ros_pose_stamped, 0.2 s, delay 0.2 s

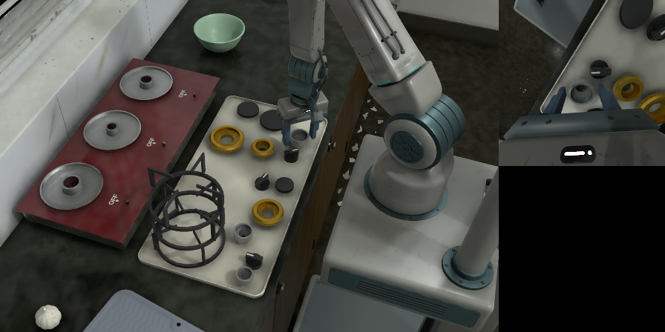R 329 -196 32, 1 0 -100, 76 65 0, 62. Camera 100 828 1067, 22 -64 -74, -94 -34 1
pose: {position: {x: 0.3294, y: -0.1961, z: 0.0324}, orientation: {x: 0.419, y: 0.908, z: 0.002, w: 0.002}}
gripper: {position: 0.0617}

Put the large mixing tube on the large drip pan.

pose: {position: {x: 0.3293, y: -0.1967, z: 0.0294}, orientation: {x: 0.418, y: 0.908, z: 0.002, w: 0.003}}
